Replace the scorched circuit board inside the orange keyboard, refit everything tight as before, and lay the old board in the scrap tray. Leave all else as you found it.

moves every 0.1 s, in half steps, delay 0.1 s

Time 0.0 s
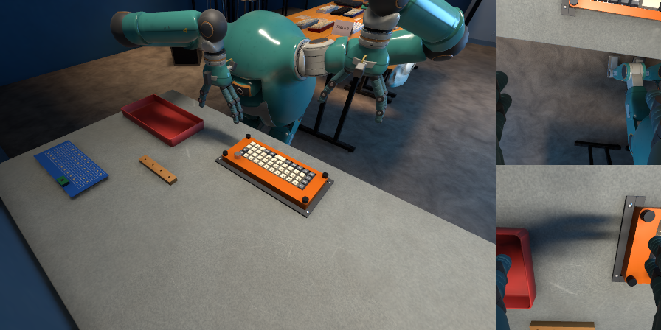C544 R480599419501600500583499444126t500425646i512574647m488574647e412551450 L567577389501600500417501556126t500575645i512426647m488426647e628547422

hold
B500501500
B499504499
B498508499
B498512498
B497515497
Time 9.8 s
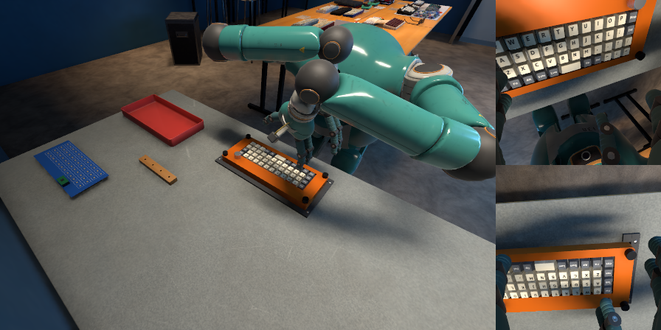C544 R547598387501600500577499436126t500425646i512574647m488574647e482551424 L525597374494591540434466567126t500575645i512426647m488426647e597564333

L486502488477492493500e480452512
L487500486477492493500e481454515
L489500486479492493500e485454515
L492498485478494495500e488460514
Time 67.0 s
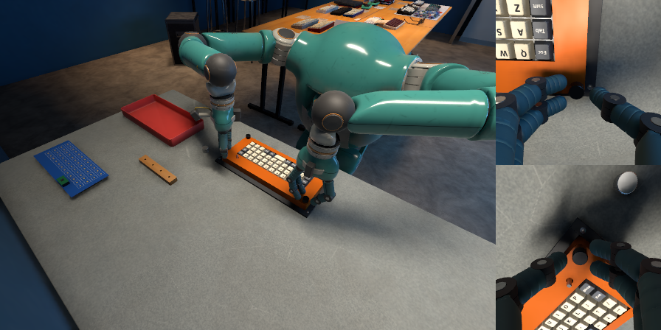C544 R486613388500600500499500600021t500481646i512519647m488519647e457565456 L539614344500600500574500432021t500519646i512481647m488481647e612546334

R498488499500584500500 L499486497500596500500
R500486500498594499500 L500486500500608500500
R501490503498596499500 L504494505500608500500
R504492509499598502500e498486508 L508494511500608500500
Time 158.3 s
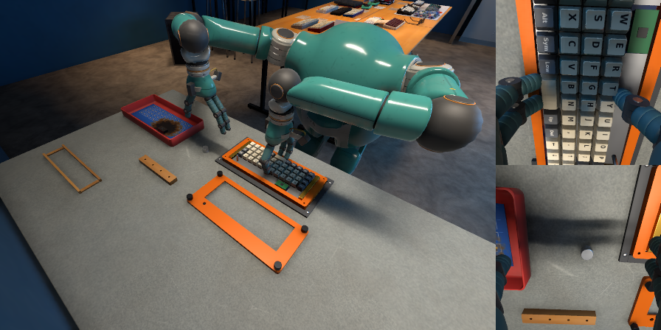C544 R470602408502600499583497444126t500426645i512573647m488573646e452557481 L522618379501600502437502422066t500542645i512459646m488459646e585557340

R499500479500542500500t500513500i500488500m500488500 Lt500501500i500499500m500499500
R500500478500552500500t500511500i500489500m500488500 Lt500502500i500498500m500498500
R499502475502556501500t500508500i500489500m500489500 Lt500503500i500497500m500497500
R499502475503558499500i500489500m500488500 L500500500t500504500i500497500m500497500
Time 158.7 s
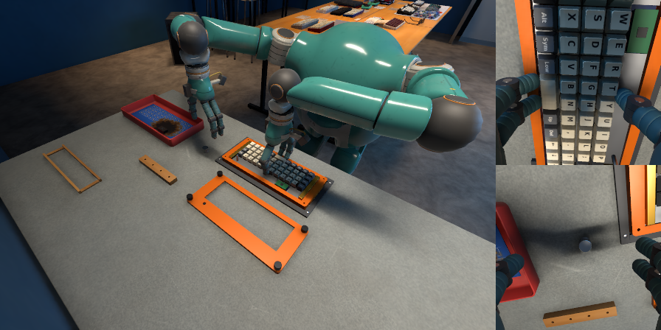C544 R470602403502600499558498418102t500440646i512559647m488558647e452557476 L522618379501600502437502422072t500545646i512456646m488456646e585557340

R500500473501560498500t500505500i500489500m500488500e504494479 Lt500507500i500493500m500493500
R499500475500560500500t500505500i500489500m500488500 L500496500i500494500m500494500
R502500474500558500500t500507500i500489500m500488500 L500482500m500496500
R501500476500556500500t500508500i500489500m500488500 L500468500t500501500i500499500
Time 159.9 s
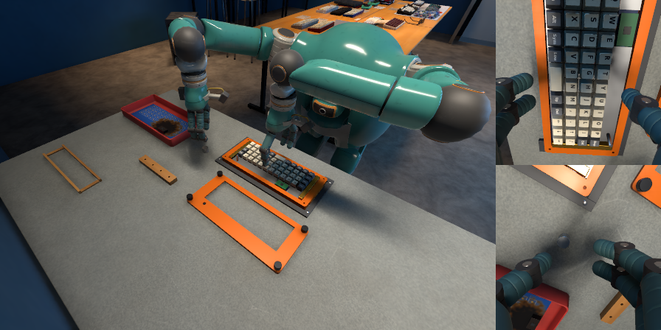C544 R470602394502600499487499401036t500468646i512521647m488521647e454556467 L522608379501600502438502422084t500551646i512450646m488450646e586552341

R499500497500504500500t500504499i500497499 L501500494502504501500t500493500i500507500m500507500
R500500491497516496500t500510497i500490497m500490497 L502500479503514504500t500487500i500513500m500512500
R500502482497532494500t500505500i500499500m500499500 L505500460505524507500i500513500m500512500
R500504470495548488500t500510498i500494498m500493498e502500492 L508498441507534513500i500512500m500512500
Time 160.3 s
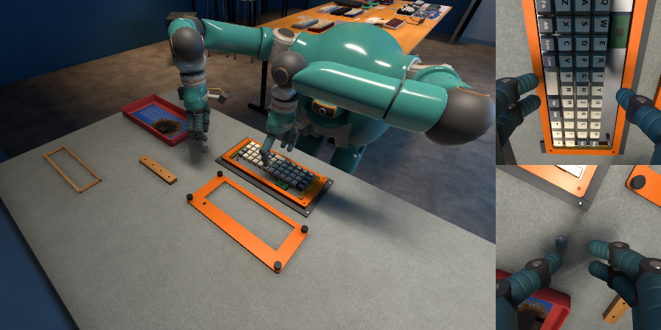C544 R470602392505600497474498403018t500480644i512514645m488514645e454557466 L522609374498600505430502429064t500541646i512460646m488460646e590554338

R500506464494558486500t500499501i500504501m500504501e503498490 L508496428506542514500t500495500i500512500m500512500
R500504462497562485500t500500501 L509498421505546516500t500489500i500512500m500512500
R499506463498562483500 L508498423506546519500t500488500i500512500m500512500
R499506463498562481500 L509498421504546518500t500488500i500512500m500512500
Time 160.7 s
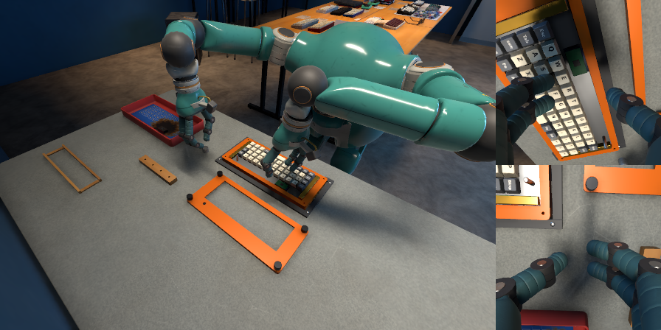C544 R470603383514599490434501425019t500481645i512517646m488517646e455558463 L524608357489599512411495456041t500531646i512473646m488473646e602559333

R500504464498562481500 L508498423503546520500t500491500i500502500m500503500
R500504462501562480500 L508498423502546522500t500493498i500504499m500504499
R500506462504562479500 L510496424501546521500t500498500i500501500m500502500
R500506462505562478500e506506485 L509496421498546521500t500496499i500503500m500503500
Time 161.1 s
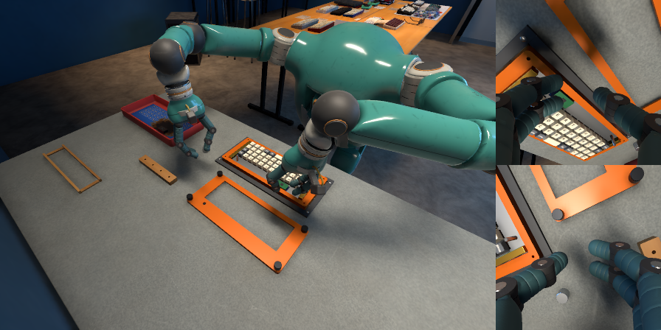C544 R470604375523596483408515463020t500481646i512518646m488518646e455560459 L526607340479596519402481488026t500522645i512479646m488479646e611563331

R499504463504560475500e504502484 L509498421497544523500t500488496i500509497m500509497
R499504463507558474500 L508498423496544525500t500499500i500501500m500500501
R499506463508558475500 L508498423496544525500t500492497i500507498m500507498
R500508464509558473500 L508500423494542524500t500504503i500498502m500498502
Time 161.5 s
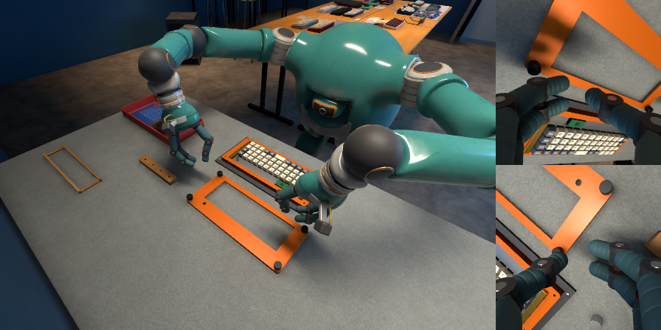C544 R470605366532592475406534508020t500481646i512518646m488518646e457561455 L528607323470592526409464521016t500516644i512483645m488483646e615567330

R500510469508554471500 L507504429495540527500t500497500i500502500m500503499
R499516477505548469500 L505510446498536530500t500505502i500497501m500497501
R498522486503540468500 L504518466500530531500t500503501
R498524495500528470500 L504524484502522530500i500498501
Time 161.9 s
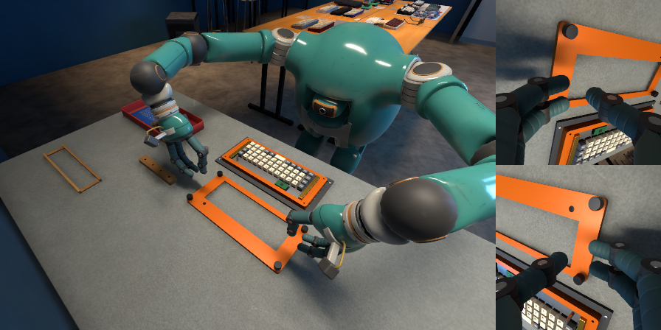C544 R470608360542584466427554542020t500481646i512518646m488518646e456566454 L529609311459584534428447544018t500518645i512483646m488483646e615573330

R500524500497520476500 L503524495504514527500
R499518502498514483500 L501518498504510518500
R499510502498506490500e497506510 L500508500502506510500e507504499
R500504500498502495500 L499504502
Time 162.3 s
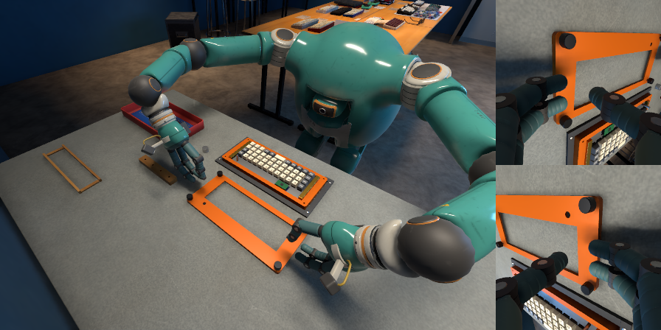C544 R470612360549577460439563548020t500481646i512518646m488518646e455571457 L529613311451577540439436548020t500519645i512482647m488482646e618577330

hold
hold
R500512500 L500516500
R503524499 L500530500
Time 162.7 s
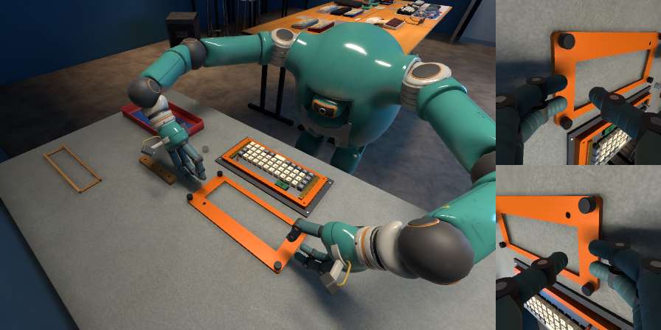C544 R470613360550576460441564548020t500481646i512518646m488518646e455571457 L529614311450577540440436548020t500519645i512482647m488482646e619577330

R504528497 L500534500
R502522496 L499528502502502501500
R505518496 L495522504
R508514493 L493516505500500500500
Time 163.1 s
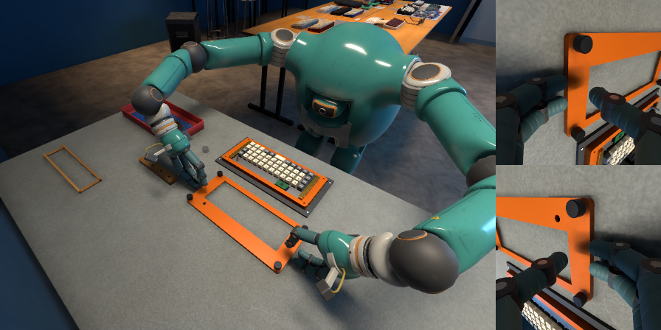C544 R471618359550576460441564548020t500481646i512518646m488518646e455574457 L529620311450576541441435548020t500519645i512482647m488482646e619581330

R510508494 L492506507
R508500493 L492502507
R509498491 L491500509
R512498490 L488500510
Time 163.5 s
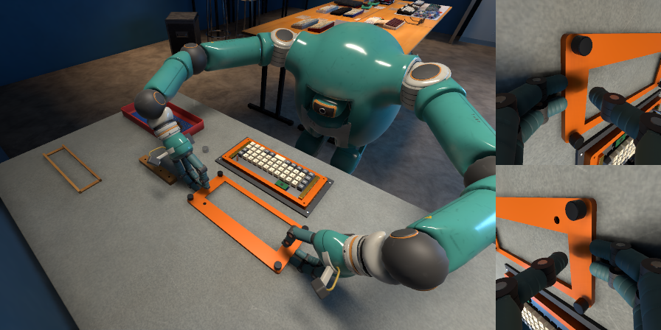C544 R472619358550577460440564548022t500481646i512520647m488519647e455574456 L528621312450577540440436548021t500519645i512481647m488481646e618581330

R514498489 L485500512
R517498489i500497500m500497500 L484498514m500502500
R514496489i500495500m500495500 L486498513i500504500m500504500
R514494489i500493499m500493499 L487496511i500507499m500506500
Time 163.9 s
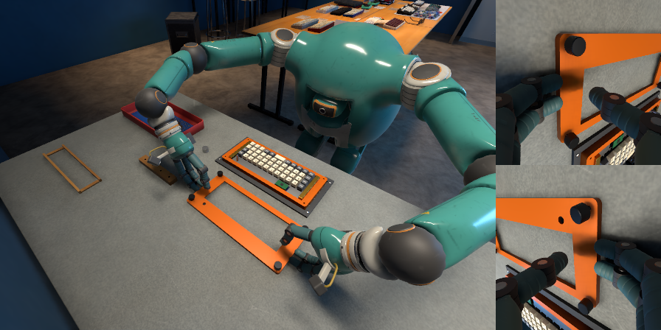C544 R473618358549578460440563549026t500481646i512524648m488524648e456573455 L527620313451578539439437548025t500519645i512476647m488476647e618580330

R514490491i500491499m500491499 L488492510i500508499m500508499
R514488491i500489498m500489498 L490490511i500510498m500510498
R513484493i500488498m500488498 L490486511i500512498m500512498
R513482493i500486497m500486497 L490482511i500514497m500513497
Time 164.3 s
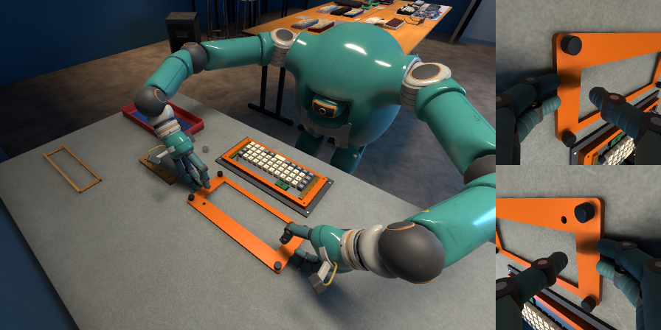C544 R473616357549578460440563549027t500481646i512525648m488525648e456573455 L527618313451578539439437548027t500519645i512475648m488475648e618579330

R513486493i500485496m500485496 Li500515497m500514497
Ri500484496m500485496 Li500516496m500515496
R515494492i500484495m500484495 Li500516495m500516496
Ri500483495m500484495 Li500517495m500516495
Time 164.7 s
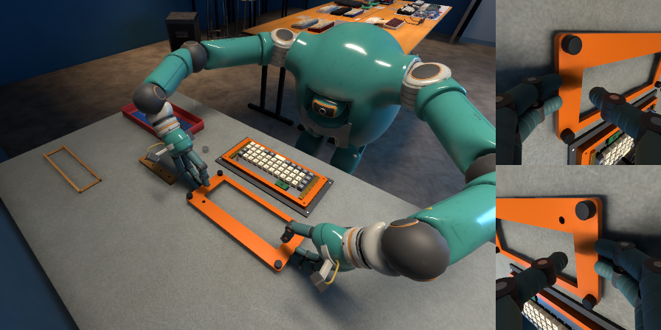C544 R473615358549578461440563549025t500481646i512523648m488523648e456572455 L527617313451578539439437548025t500519645i512477648m488477648e618579330

Ri500483494m500483494 L487494511i500517495m500517495
R516494490i500483494m500483494 Li500517495
Ri500483494m500483494 Li500517494m500517494
Ri500483495 Li500517494m500517494
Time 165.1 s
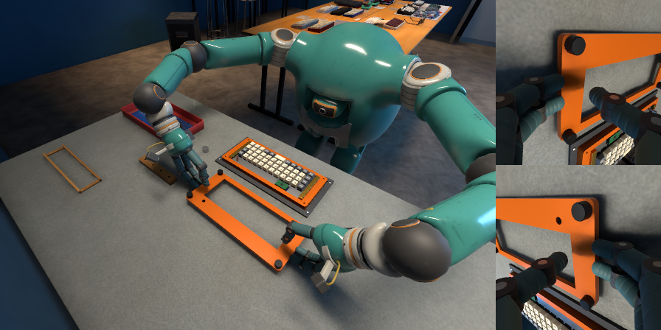C544 R472615358548578461440562550022t500481646i512520646m488520647e456572455 L528617312451578539439438548023t500519645i512479647m488479647e618579330

Ri500483495m500483495 Li500517494m500517494
R519482490 L485484515i500517494
R519466490i500483495m500484495 L485468517
R522454496 L487454525m500516495
